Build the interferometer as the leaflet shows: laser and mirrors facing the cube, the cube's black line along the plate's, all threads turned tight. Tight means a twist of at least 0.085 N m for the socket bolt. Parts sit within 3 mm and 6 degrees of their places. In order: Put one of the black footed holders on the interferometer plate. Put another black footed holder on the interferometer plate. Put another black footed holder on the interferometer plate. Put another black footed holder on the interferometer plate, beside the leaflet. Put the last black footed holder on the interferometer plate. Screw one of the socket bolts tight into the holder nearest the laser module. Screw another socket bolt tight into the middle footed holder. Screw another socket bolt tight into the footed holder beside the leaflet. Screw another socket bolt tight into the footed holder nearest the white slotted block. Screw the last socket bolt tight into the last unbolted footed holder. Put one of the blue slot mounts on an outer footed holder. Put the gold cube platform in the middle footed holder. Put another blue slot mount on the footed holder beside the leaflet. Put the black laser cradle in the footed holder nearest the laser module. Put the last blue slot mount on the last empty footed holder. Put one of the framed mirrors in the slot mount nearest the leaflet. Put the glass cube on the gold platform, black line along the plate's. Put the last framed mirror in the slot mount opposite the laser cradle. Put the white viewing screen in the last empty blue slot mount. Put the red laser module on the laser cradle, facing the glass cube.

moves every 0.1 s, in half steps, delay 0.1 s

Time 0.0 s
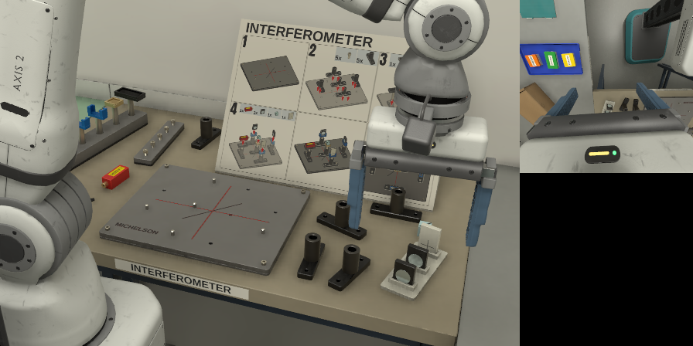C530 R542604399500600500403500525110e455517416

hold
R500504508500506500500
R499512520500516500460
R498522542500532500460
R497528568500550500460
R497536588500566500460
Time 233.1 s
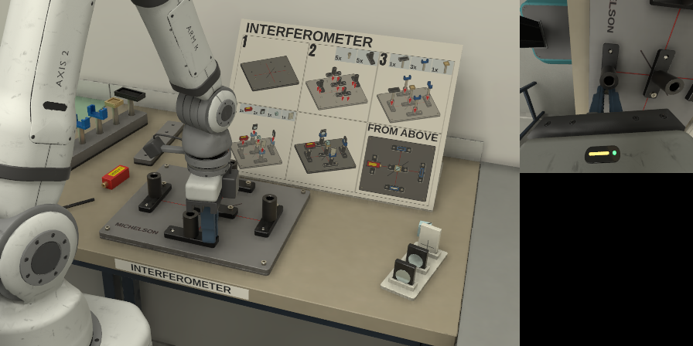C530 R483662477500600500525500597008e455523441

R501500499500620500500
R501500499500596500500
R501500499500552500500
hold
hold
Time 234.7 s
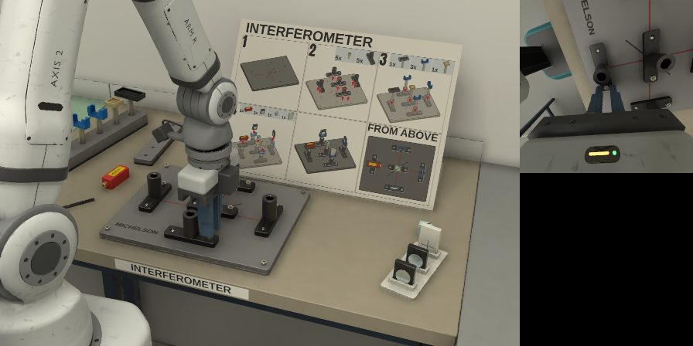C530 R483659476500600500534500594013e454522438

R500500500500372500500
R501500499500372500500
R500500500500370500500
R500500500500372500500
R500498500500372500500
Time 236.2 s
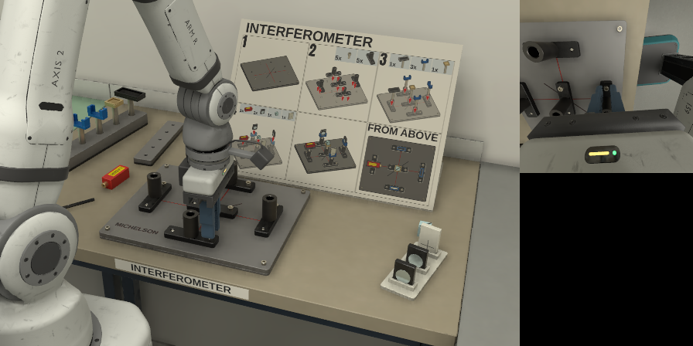C530 R483660476499600500485500401013e454522438

R500512500501418499500
R500502500500452500487
R500500500500480500500
hold
hold
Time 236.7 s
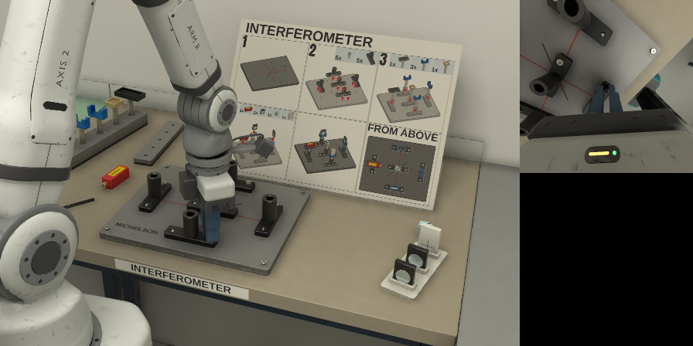C530 R483662477500600500536500407009e455523440

R501500499500526500500
R501500499500570500500
R501500499500606500500
R501500499500620500500
R501500499500622500500
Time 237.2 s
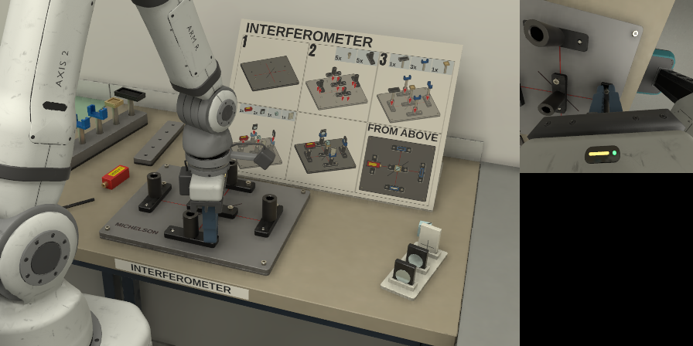C530 R483662476500600500486500401008e455523440

R501500499500622500500
R501500499500622500500
R501500499500622500500
R501500499500622500500
R501500499500622500500
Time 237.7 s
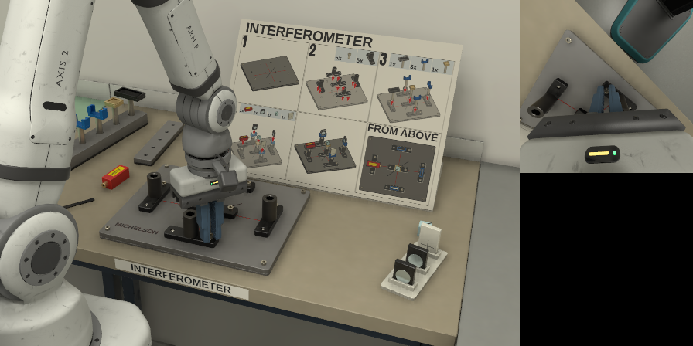C530 R483662476500600500407500462008e455523440

R501500499500622500500
R501500499501622501500
R501500499501622501500
R501500499500622500500
R501500499500620500500
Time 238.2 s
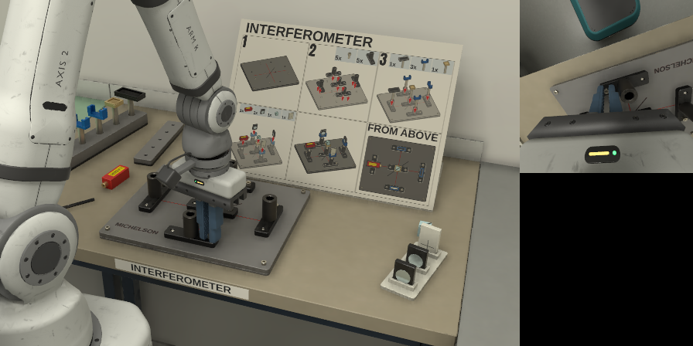C530 R483662476500600500421500562008e455523440

R501500499500620500500
R501500499500622500500
R501500499500622500500
R501500499501622501500
R501500499501622501500
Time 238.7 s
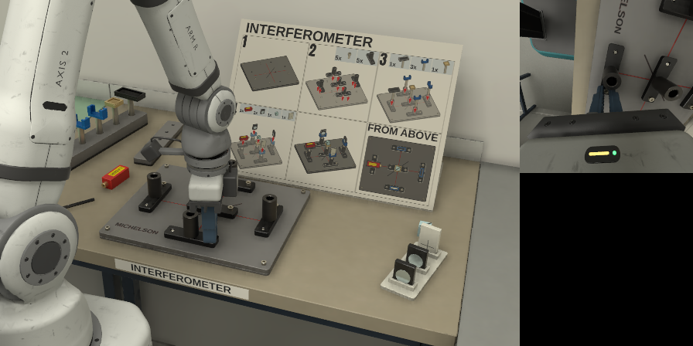C530 R483662476500600500513500599008e455523440

R501500499500622500500
R501500499500622500500
R501500499500598500500
R501500499500552500500
R501500499500516500500
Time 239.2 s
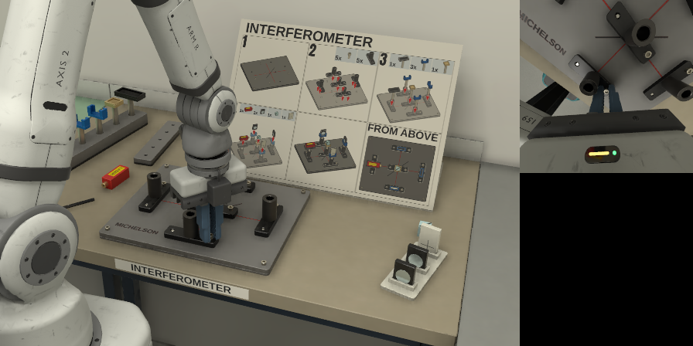C530 R483662477500600500588500548008e455523441

hold
hold
R501500499500500500510
R501500499500500500505
hold
hold
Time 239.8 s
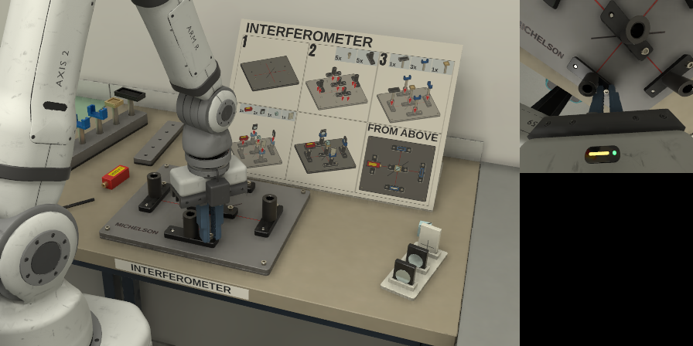C530 R483662477500600500589500545013e455523441

R500494500500474500500
R500482500500426500500
R500478500500388500500
R499484499500374500500
R499496499500372500500
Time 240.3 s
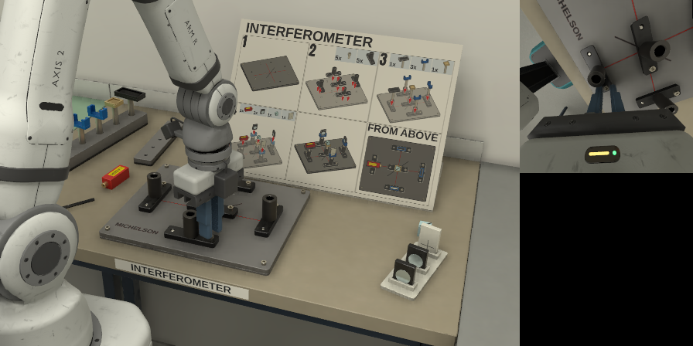C530 R483659476500600500553500585013e454522438

R500500500500372500500
R501500499499372499500
R500500500499372499500
R500500500500372500500
R500500500500372500500
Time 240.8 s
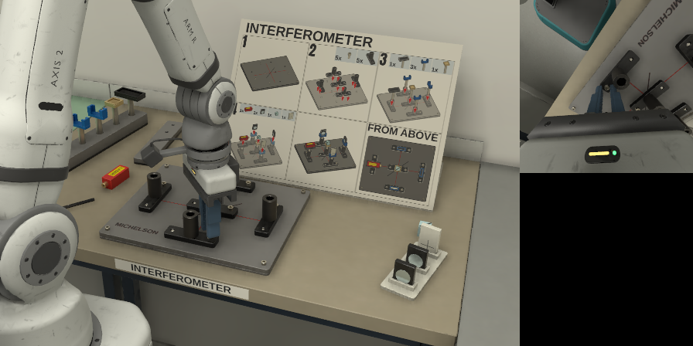C530 R483659476500600500448500585013e453521438

R501498499500372500500
R500498500500372500500
R500500500500372500500
R500500500500372500500
R500500500500372500500
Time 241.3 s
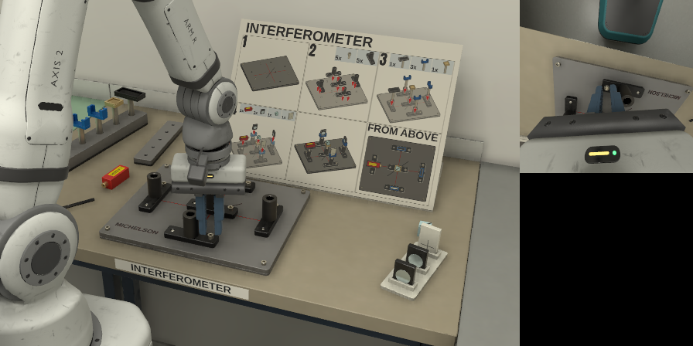C530 R483659476500600500400500491013e453521438

R500500500500372500500
R500500500500370500500
R500500500501370499500
R500506500501372499500
R500518500499372499500
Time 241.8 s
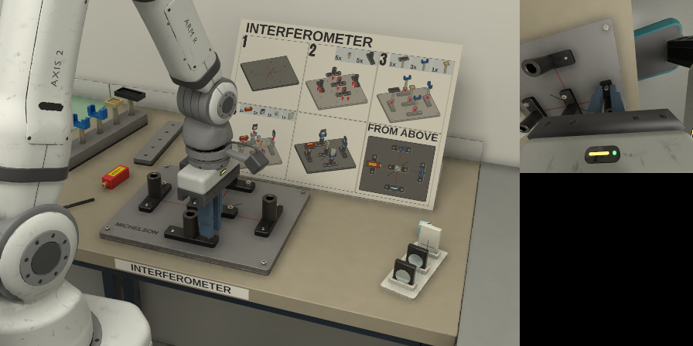C530 R483659476500600500465500406013e454521438

R500520500499388499500
R499512501500414500500
R500502500500448500487
R500500500500476500500
hold
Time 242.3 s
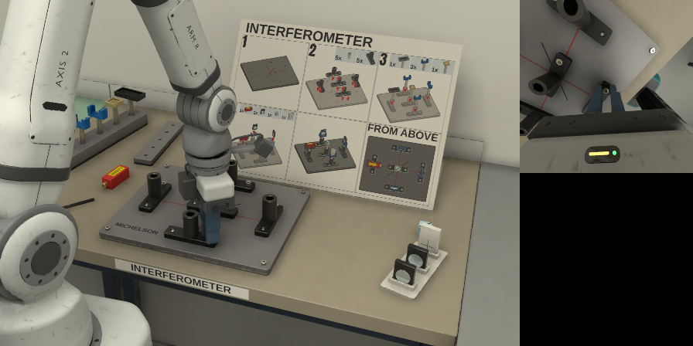C530 R483662476500600500538500407013e455523440

hold
hold
hold
R499500499500526500500
R499500499500570500500
R499500499500606500500
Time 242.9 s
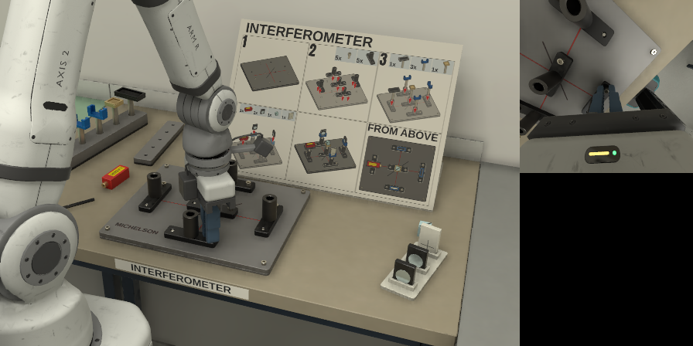C530 R483662477500600500534500406009e455523441

R499500499501620501500
R499500499501620501500
R499500499500620500500
R499500499500622500500
R500500500500622500500
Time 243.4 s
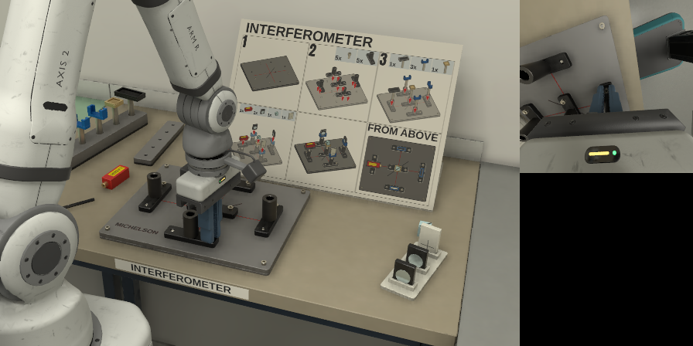C530 R483662476500600500441500420009e455523440

R500500500500622500500
R501500499501622501500
R501500499501622501500
R501500499501620501500
R501500499499620501500
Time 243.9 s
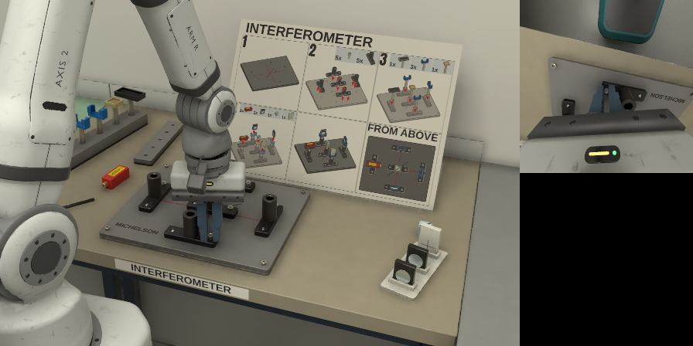C530 R483662476500600501401500513009e455523440

R501500499499622501500
R501500499500622500500
R501500499500622500500
R501500499500622500500
R501500499500622500500
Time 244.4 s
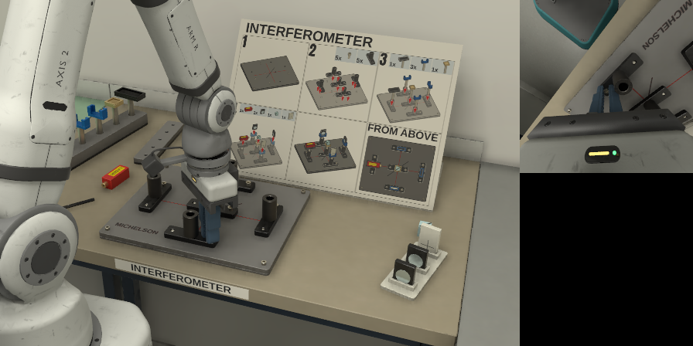C530 R483662476500600500462500592009e455523441

R501500499500622500500
R501500499500622500500
R501500499500622500500
R501500499500620500500
R501500499500596500500
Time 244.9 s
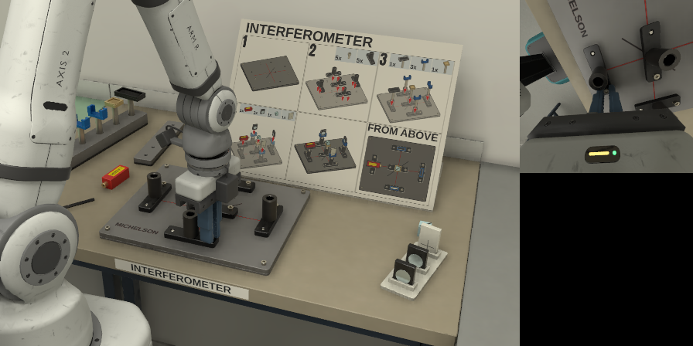C530 R483662477500600500562500579009e455523441

R501500499500552500500
hold
hold
hold
R501500499500500500510
R501500499500500500505
